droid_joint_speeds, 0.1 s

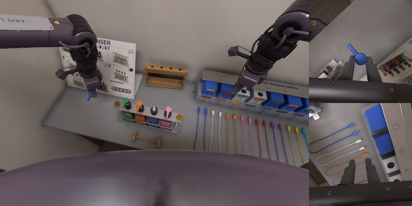R joints 126 66 -129 112 -79 11 76, 429 -334 227, 0 0 -100, 84 -55 0, 22. L joints 111 38 -129 98 -77 12 -95, 462 274 164, -12 21 -97, 87 50 0, 23. Torso joints 807. Base. Camera 121 -1 680, 48 -1 -88, -1 -100 0

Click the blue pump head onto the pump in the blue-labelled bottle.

[0.00, 0.00, 0.00, 0.00, 0.01, -0.01, 0.00, 0.80, 0.33, -0.48, -0.02, 0.32, 0.12, 0.40, 0.66, 1.00, 0.003, 0.000, 0.000, 0.00]
